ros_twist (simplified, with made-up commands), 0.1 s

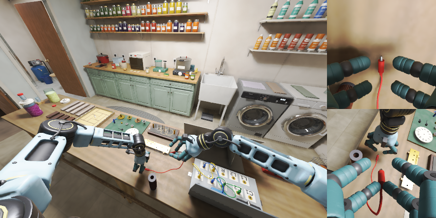R 439 70 270, -7 75 -66, 94 27 21, 27, tips 19 -22 131, 19 22 131, -19 9 128, -19 -9 127. L 429 255 47, -1 -1 -100, 100 6 -1, 24, tips 19 20 109, 19 -20 109, -19 -20 109, -19 20 109. Base. Camera 139 28 729, 77 25 -59, 30 -95 0

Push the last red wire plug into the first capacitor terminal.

right_twist: {linear: {x: 0.000, y: 0.000, z: 0.000}, angular: {x: 0.00, y: 0.00, z: 0.00}}
right_gripper: {position: 0.027}
right_thumb: {thumb_x: 0.000, thumb_y: 0.000, thumb_z: 0.000}
right_index: {index_x: 0.000, index_y: 0.000, index_z: 0.000}
right_middle: {middle_x: 0.000, middle_y: 0.000, middle_z: 0.000}
right_ring: {ring_x: 0.000, ring_y: 0.000, ring_z: 0.000}
left_twist: {linear: {x: 0.000, y: 0.000, z: 0.000}, angular: {x: 0.00, y: 0.00, z: 0.00}}
left_gripper: {position: 0.024}
left_thumb: {thumb_x: 0.000, thumb_y: 0.000, thumb_z: 0.000}
left_index: {index_x: 0.000, index_y: 0.000, index_z: 0.000}
left_middle: {middle_x: 0.000, middle_y: 0.000, middle_z: 0.000}
left_ring: {ring_x: 0.000, ring_y: 0.000, ring_z: 0.000}
cmd_vel: {linear: {x: 0.000, y: 0.000}, angular: {z: 0.00}}
